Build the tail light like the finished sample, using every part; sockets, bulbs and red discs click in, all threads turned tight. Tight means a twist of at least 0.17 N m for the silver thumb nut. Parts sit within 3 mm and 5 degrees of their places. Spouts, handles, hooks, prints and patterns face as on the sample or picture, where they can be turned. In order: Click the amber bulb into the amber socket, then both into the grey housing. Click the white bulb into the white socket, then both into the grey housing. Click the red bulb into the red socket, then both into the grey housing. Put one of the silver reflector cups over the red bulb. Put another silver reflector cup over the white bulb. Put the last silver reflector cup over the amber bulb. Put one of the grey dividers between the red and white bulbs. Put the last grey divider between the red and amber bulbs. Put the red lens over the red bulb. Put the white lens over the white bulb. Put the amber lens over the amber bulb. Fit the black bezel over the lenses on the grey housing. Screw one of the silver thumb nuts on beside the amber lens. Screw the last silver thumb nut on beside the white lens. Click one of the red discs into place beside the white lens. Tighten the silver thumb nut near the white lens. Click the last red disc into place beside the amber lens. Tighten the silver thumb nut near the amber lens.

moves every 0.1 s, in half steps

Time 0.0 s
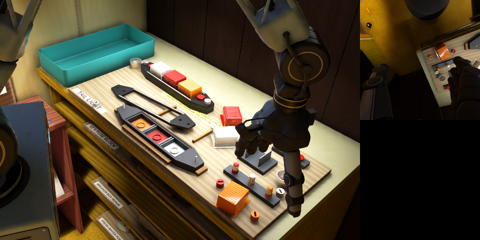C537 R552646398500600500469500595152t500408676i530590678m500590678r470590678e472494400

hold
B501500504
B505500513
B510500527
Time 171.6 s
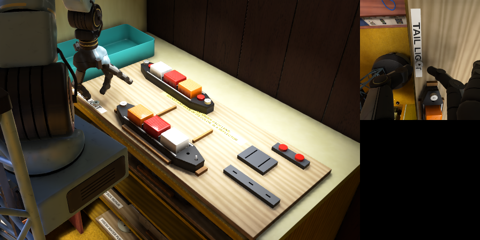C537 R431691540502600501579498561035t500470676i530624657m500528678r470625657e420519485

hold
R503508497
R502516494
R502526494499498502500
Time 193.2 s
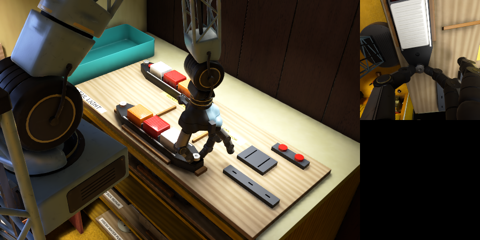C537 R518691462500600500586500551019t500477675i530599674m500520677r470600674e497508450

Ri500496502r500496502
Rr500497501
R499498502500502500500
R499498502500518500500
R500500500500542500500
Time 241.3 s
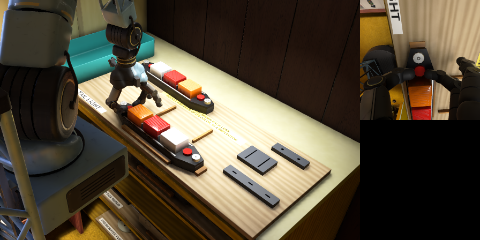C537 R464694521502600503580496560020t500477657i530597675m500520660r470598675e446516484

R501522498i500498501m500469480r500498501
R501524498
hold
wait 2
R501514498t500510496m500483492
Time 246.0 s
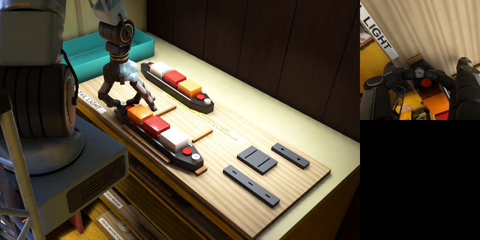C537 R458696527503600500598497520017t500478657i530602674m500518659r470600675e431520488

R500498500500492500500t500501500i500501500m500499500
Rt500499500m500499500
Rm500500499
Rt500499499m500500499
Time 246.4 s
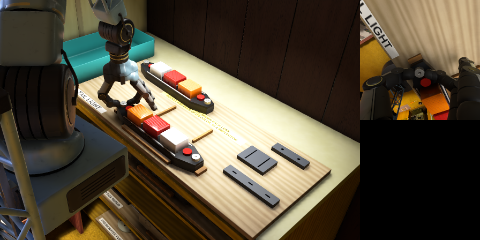C537 R458695527503600500597497523021t500476658i530602674m500520660r470600675e432520487

R501500498500496500500t500499499m500501499r500502499
R501500498500482500500t500495499i500505497m500505499r500506497
R500500500500462500500t500493500i500513491m500508499r500514491
R500500500500436500500i500511493m500507500r500513492
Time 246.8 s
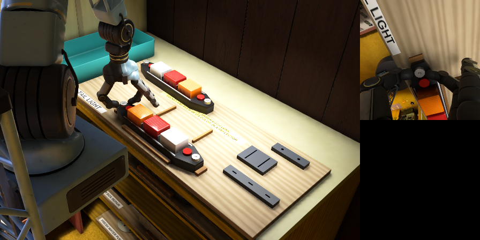C537 R458695527503600501591497541032t500471657i530610669m500526659r470609670e434519487

R501500498500418500500t500498501i500513490m500503501r500511492
R503498499500408500500i500511491r500511491
R502498501500410500500i500509492r500510492
R500498500499426502500i500509492r500508493
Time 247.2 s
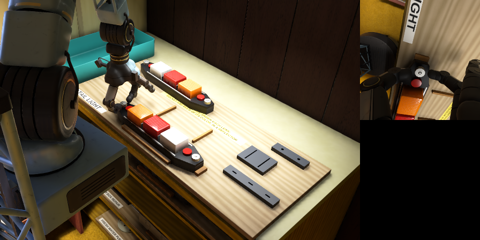C537 R458695527502600503555497584035t500470658i530619662m500528660r470620661e444518486

R500500500499446502500t500503500i500506495m500498500
R502500501500470500500t500506500m500495500
R500502500500488500500t500509500m500492500
R498502499t500511500m500490500
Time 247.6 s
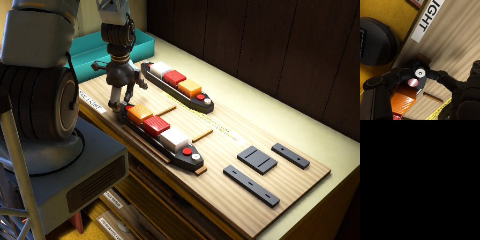C537 R458696527501600503530497595023t500476658i530624657m500522660r470620661e448518485

Rm500495500
Rt500498499m500495497
Rt500503495i500496503m500485491r500501499
R500502500500504500500t500510492i500493506m500476485r500497502
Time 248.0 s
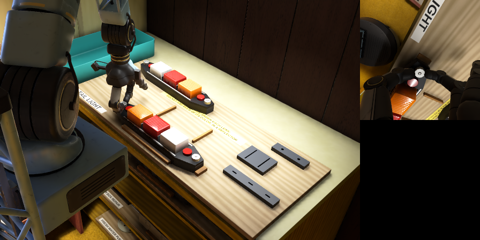C537 R458696527501600503531497595019t500477657i530622659m500519659r470619662e448518485

R501500498500520500500t500513492i500493506m500477486r500494505
R501498498500538500500t500515493i500492506m500476487r500494505
R500498500500546500500i500492506r500496503
R500498500500548500500t500515493i500492506r500496502
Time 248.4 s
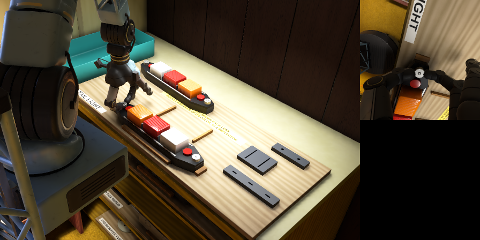C537 R458696527502600502554497584017t500477657i530613667m500518659r470611668e445518486

R500498500502550501500i500492505r500497502
R500500500503550499500i500492505m500476486r500497502
R500500500501548498500r500495503e460504506
R500500500500548500500i500494503r500496502
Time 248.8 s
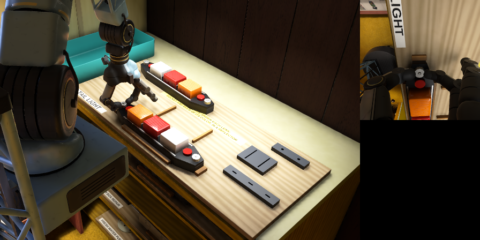C537 R458696527503600502578497563017t500478657i530605672m500518659r470607671e439519486

R499500502500548500500
R500500500500548500500i500495502r500497502
R500500500500548500500i500495502r500495502
R500500500500546500500
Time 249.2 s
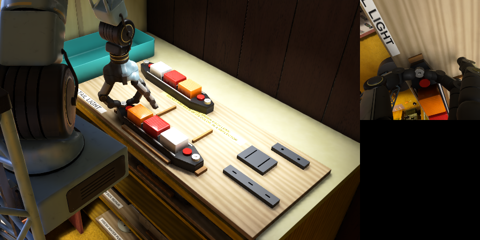C537 R458696527503600501596497528017t500478657i530598675m500518659r470601674e434520487

R500500500500530500500i500496502r500498501
Rr500496502
hold
hold
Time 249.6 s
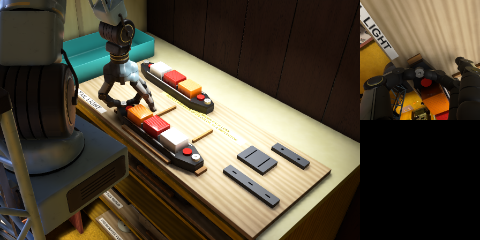C537 R458696527503600501598497519017t500478657i530595676m500518659r470597676e432520488

R500498500500494500500t500508497m500487494r500501500
R500498500500492500500t500499500i500501500m500499500r500503499
Rm500499500
Rm500500499
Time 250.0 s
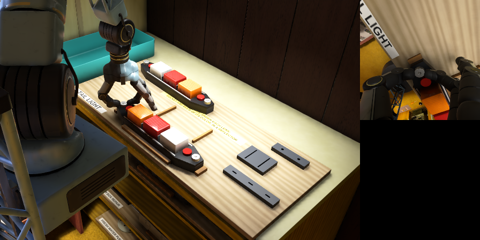C537 R458695527503600501597497522020t500476657i530596676m500520660r470599675e432520487

Rt500500499m500500499
R500500500500496500500t500499499m500500499
R500500500500480500500t500495500i500501499m500504499r500502499
R501498498500460500500t500492501i500514492m500508499r500513492
R501498498500436500500t500494501i500521487m500509500r500518488
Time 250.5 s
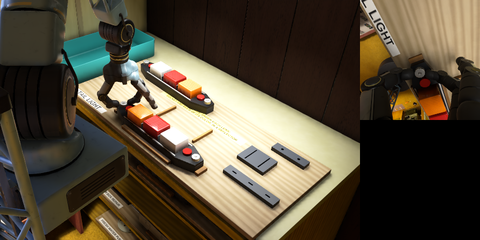C537 R458695527503600501593497536028t500472657i530599675m500524659r470603673e434519487

R501500498500418500500t500498501i500522486m500504501r500518488
R502500501500410500500i500515489r500513490
R502500501500410500500t500501500i500509493r500508493
R500498500500426500500i500504496m500499500r500505496
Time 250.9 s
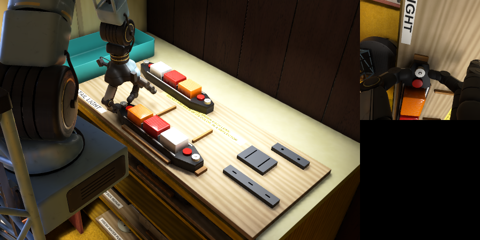C537 R458695527502600503555497584035t500470658i530620661m500528660r470621660e444518486

R500500500500446500500t500503500m500498500r500503497
R500500500500470500500t500506500m500495500
R500502500500488500500t500509500m500492500r500501499
Rt500510500m500490500
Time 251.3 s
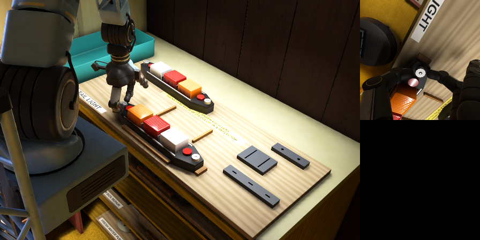C537 R458695527501600503530497595025t500475658i530620661m500524660r470624657e448518485

R500500500t500499500m500497499
Rt500502497i500502498m500491494r500495504
Rt500508494i500499501m500481489r500493506
Rt500513492i500495504m500477486r500493506
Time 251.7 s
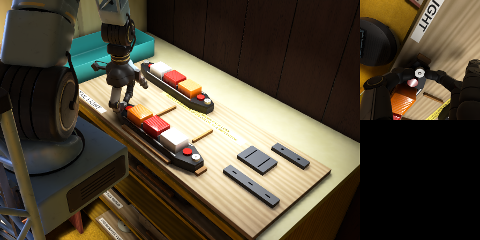C537 R458696527501600503531497595020t500477657i530619662m500520659r470622659e448518485

Ri500494505m500479488r500492506
Rt500515493i500493505m500477488r500492506
R499498497i500494504r500492506
Ri500496503r500492505
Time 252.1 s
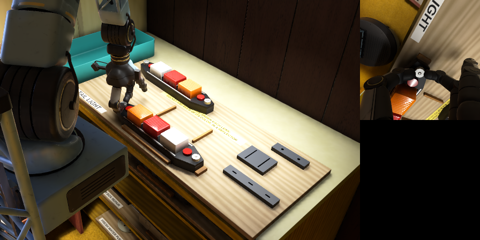C537 R458695527501600503531497595017t500478657i530609670m500519659r470612667e448518485

Rm500476487r500492505
Ri500502499r500492505
Rr500492505
R500500500500510500500r500493504
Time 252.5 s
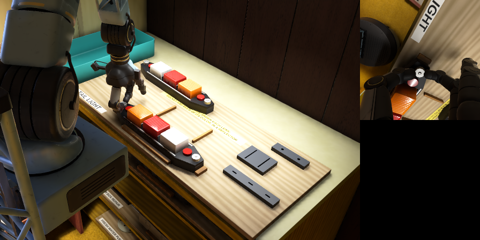C537 R458695527501600503531497595017t500478657i530608670m500519659r470602673e448518485

R500500500500528500500
R500500500500544500500
R500500500500550500500
R500500500500550500500
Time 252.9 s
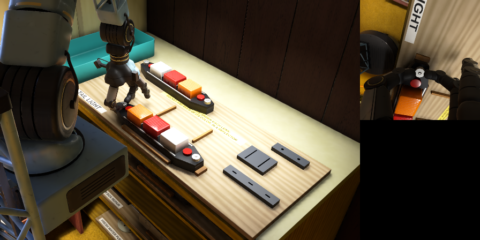C537 R458695527502600503551497586017t500478657i530608670m500519659r470598675e444518486

R500500500500548500500
R500500500500548500500
R500500500500548500500
R499500502500548500500
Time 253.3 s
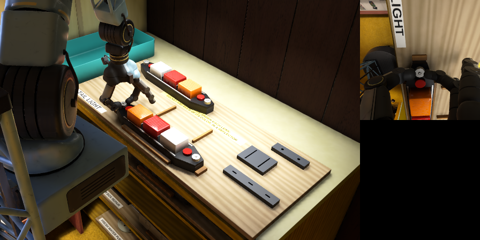C537 R458695527503600502580497559017t500478657i530608670m500519659r470598675e438519487

R499500502500548500500
R500500500500548500500
R500500500500548500500
R500500500500538500500
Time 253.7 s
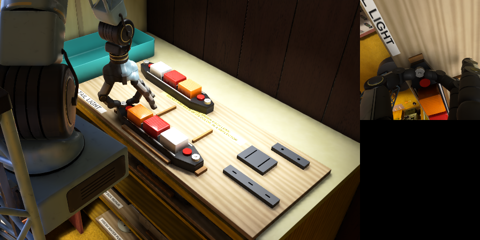C537 R458695527503600501596497528017t500478657i530608670m500519659r470598675e433520487

R500500500500520500500
hold
hold
R500498500500494500500t500511494m500482491r500499500
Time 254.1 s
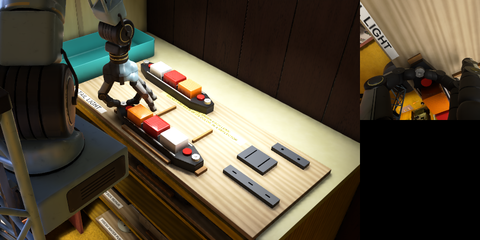C537 R458695527503600501598497519017t500478657i530608670m500519659r470598675e431520488

R500498500500492500500t500504498m500493497
Rt500499500m500499500r500501500
Rm500500499r500501500
Rm500500499
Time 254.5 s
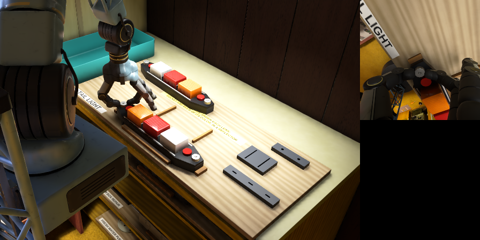C537 R458695527503600501597497523021t500477658i530608670m500520660r470599675e432520487

R500500500500496500500t500499499m500500499
R500498500500480500500t500497499m500502499
R500498500500460500500t500493501i500505496m500507500r500508495
R503500499500436500500t500493500i500509494m500508500r500515491
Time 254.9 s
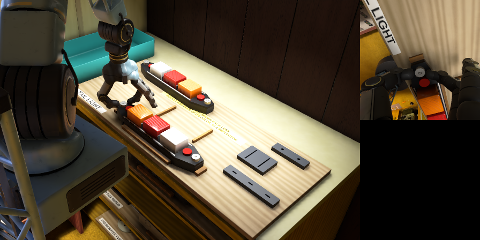C537 R458695527503600501593497536026t500474657i530609670m500523659r470600674e434519487

R503500499500418500500t500496501i500509493m500505501r500520487
R503500499500410500500i500511491r500515489
R500498500500410500500i500509493r500510492
R500500500499426502500r500507494
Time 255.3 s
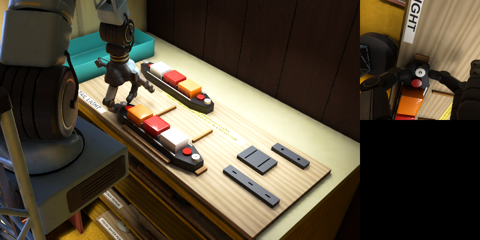C537 R458695527502600503548496587035t500470658i530623659m500528660r470621660e444518486

R500500500499446502500t500504500i500504497m500498500r500505495
R500502500500470500500t500507500m500495500
R500500500500488500500t500510500m500491500
Rt500510500m500489500
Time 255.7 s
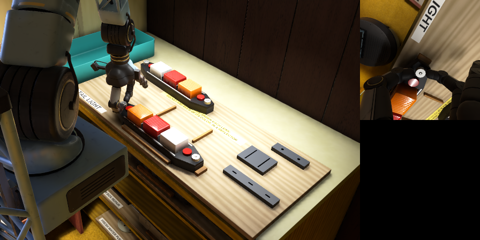C537 R458695527501600503530497595022t500477658i530624658m500522661r470624657e448518485

R502500501500500500500t500499500i500501499m500497499r500500501
Rt500502497i500498501m500491494r500498502
Rt500508493i500495504m500482488r500493506
R501500498500504500500t500513492i500492506m500477486r500490508
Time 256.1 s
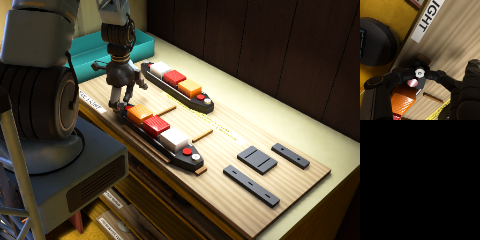C537 R458696527501600503531497595018t500478656i530617664m500519658r470617664e448518485

R501498498500520500500i500494505m500479488r500492506
R501498498500538500500t500515493i500496503m500477488r500496503
R500500500500548500500i500498501r500499501
R500500500500550500500i500498501r500500499
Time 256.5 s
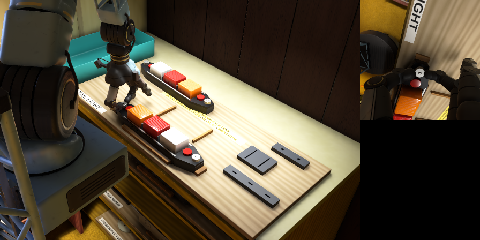C537 R458695527502600502555497584017t500478657i530607671m500519659r470608670e445518486

R500500500500548500500t500515492m500476487r500500499
R500500500500548500500e465504504
R500500500500550500500r500493504
R498500499500550500500
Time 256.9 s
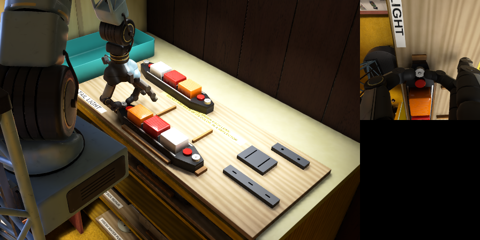C537 R458695527502600501581497559017t500478657i530603673m500518659r470605672e439519486

R500500500500548500500r500492505
R500500500501548498500
R500500500501548498500
R500502500500546500500
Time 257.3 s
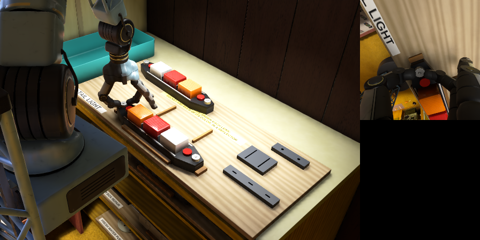C537 R458695527503600501596497528017t500478657i530603673m500519659r470599675e432520487

R500502500500530500500
hold
hold
R500500500500496500500t500512494i500504498m500482491
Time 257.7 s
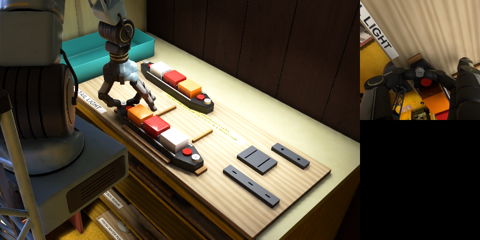C537 R458695527503600500598497520017t500478657i530603673m500519659r470599675e430520487

R500500500500492500500t500504498i500501499m500493497
Rt500499500i500499500m500499500
Ri500499501m500501500
R500500500t500499500i500496502
R500500500500496500500t500499500m500500499
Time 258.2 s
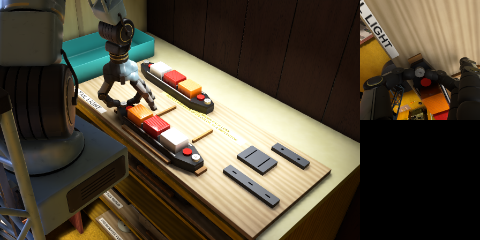C537 R458695527503600500597497523021t500477658i530603673m500521660r470599675e431520487

R500500500500482500500t500497500i500501500m500502500r500503498
R500500500500462500500t500493501i500509495m500507500r500511494
R501500498500436500500t500493500i500516489m500508500r500515491
R501500498500418500500t500496500i500515489m500505500r500514491
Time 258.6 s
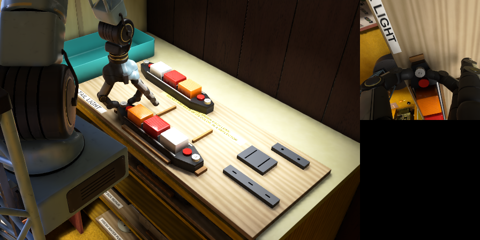C537 R458695527503600501588497548031t500472658i530609669m500526660r470609670e435519487

R503500499500408500500i500509493
R502498501500410500500i500507494r500505496
R502498501499426502500i500505496r500505496
R500500500499446502500t500503500i500510491m500498500r500509492
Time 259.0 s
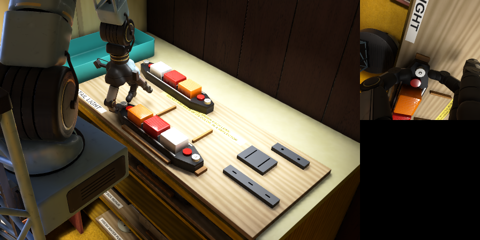C537 R458695527502600503544497590035t500470657i530615666m500528660r470616664e445518485

R500502500500470500500t500507500m500495500
R500502500500488500500t500510500m500492500
Rt500510500m500490500
Rt500499500i500506495m500498499
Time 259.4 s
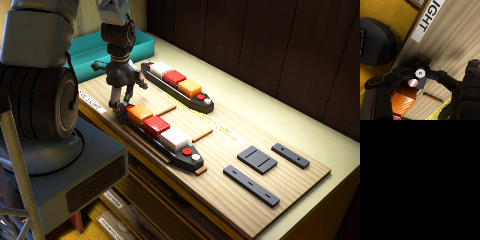C537 R458695527501600503530497595020t500478658i530619662m500522660r470621661e448518485

Rt500502497i500503497m500491494r500501499
Rt500508494i500499501m500482489r500498502
Rt500513492i500493506m500477486r500494505
Ri500492506m500480489r500493506
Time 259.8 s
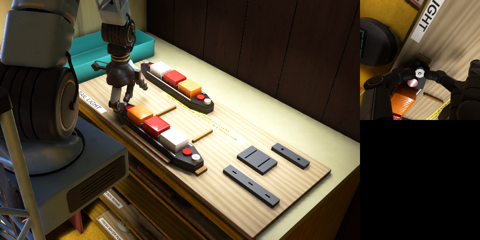C537 R458696527501600503531497595018t500478656i530619662m500519658r470618663e448518485

R501498498500510500500t500515493i500492506m500477489r500492506
R500498500500530500500i500492505r500494504
R500500500500544500500t500515492i500492505m500476488r500495503
R500500500500550500500i500492505m500476487r500495503
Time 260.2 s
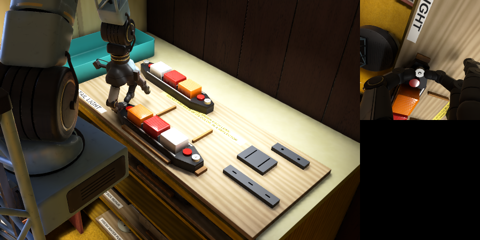C537 R458695527501600503547497588017t500478657i530609669m500519659r470609669e445518485

R500500500500550500500i500492505r500494503
R500502500500550500500i500493504r500494504
R498502499500542500500r500494503
R498502499500530500500
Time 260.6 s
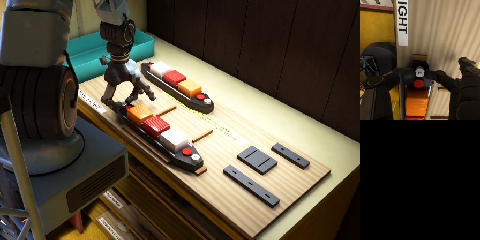C537 R458695527502600502573497568017t500478657i530600674m500519659r470603673e440518486

R500502500501522498500i500497501
R500502500501518498500r500497501
R498502499500518500500t500516491i500497501r500496502
R500502500500518500500i500497501r500496502
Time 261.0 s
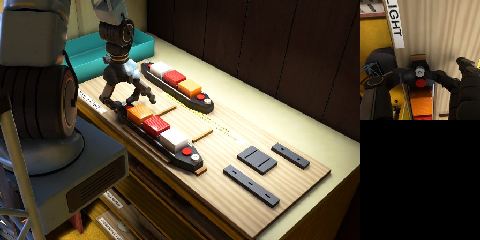C537 R458695527503600502582497557017t500478657i530597675m500519659r470598675e438519486

R500502500500518500500
R497502501500516500500
R497502501500516500500
R499502502500518500500
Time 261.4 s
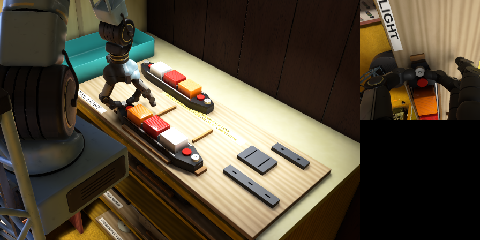C537 R458695527503600501588497548017t500478657i530595676m500519660r470596676e436519487

R499502502500518500500
R499502502500516500500
R499502502500524500500
R499502502500538500500
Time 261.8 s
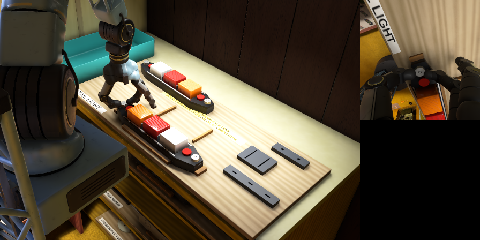C537 R458695527503600501593497535017t500479657i530595676m500519660r470596676e434519487

R500502500500536500500
R500502500500520500500
R500500500500500500500
hold
